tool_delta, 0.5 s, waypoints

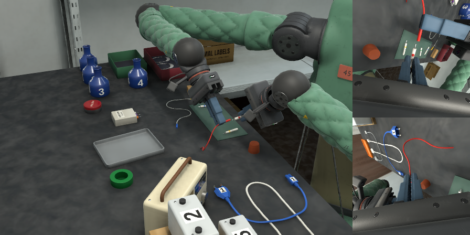R 110 591 1005, 39 68 -62, -36 73 57, 4. L 181 592 1033, -39 69 62, -36 -73 58, 6. Camera 693, -1 50 87, 100 1 0

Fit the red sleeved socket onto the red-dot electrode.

R497502502500500500496 L500500500500500500494
